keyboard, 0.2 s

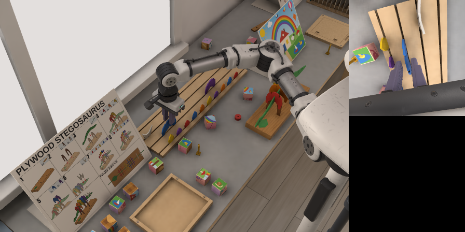R -31 1154 990, 0 100 0, -79 0 62, 18. Base. Camera 1232, -1 75 66, 100 1 0

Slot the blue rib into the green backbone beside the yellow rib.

> x18
